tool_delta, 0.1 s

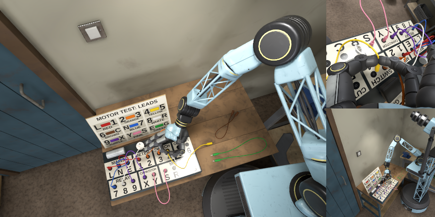R -49 1025 220, -41 66 -62, -91 -31 27, 0, tips 0 -17 157, 30 110 168, 0 3 160, -30 110 168. Camera 1172, -6 91 42, 100 6 0

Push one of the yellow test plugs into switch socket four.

R486498507499500500500t500502499i500500500m500495497r500500500
